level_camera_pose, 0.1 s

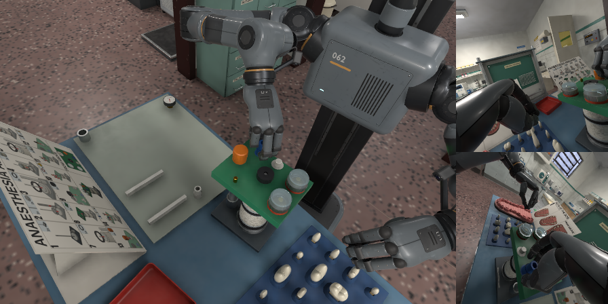R 116 484 422, 0 100 -3, 16 -3 -99, 32, tips 17 22 124, 26 71 124, 6 71 124, -13 41 64. L 260 487 201, -55 82 15, 77 44 46, 0, tips 15 -38 123, 24 -49 124, 6 -50 124, -13 -51 121. Base. Camera 723, 6 77 63, 100 -7 0
R529621356500600497516497401032t500500500i500500500m500500500r500500500 L565622300445582515577544546000t500500500i500500500m500500500r500500500 B500500500

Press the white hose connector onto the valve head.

R529618355500600497516497401032t500499499m500501500r500499502 Lt500497500i500497500m500500499r499499500
